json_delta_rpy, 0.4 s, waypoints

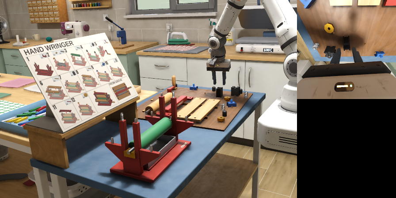R 494 -251 87, 4 -23 -97, 98 18 0, 37. Base. Camera -148 1259 528, 56 -77 -30, -82 -57 -6

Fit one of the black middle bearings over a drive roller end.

{"arm": {"position": {"x": 1.6, "y": 1.1, "z": -28.0}}, "base": {"forward": 0.2, "left": 0.0, "turn_left": 0.1}}
